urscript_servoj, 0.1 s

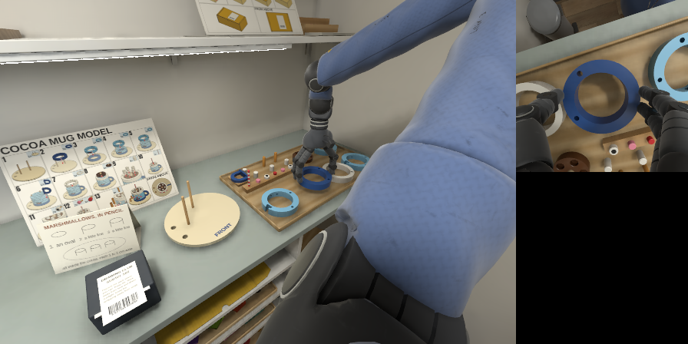R joints 22 134 -54 115 -56 30 46, 272 -814 75, -8 6 -100, 68 73 -1, 123, tips 0 -75 178, 15 70 179, -15 71 179. Torso joints 590. Base. Head -60 32. Camera 96 -86 528, 43 -73 -53, -86 -51 0
servoj([0.3909, 2.3398, -0.9406, 2.0057, -0.9836, 0.5259, 0.7996])
rq_move(49)
set_thumb([0.000, -0.075, 0.178])
set_index([0.015, 0.070, 0.179])
set_middle([-0.015, 0.071, 0.179])
set_torso([0.590])
set_base([0.000, 0.000, 0.0000])
set_head([-1.0399, 0.5530])

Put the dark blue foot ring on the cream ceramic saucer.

servoj([0.3945, 2.3440, -0.9420, 2.0008, -0.9842, 0.5378, 0.7927])
rq_move(74)
set_thumb([0.000, -0.043, 0.179])
set_index([0.015, 0.045, 0.179])
set_middle([-0.015, 0.045, 0.180])
set_base([0.000, 0.000, 0.0001])
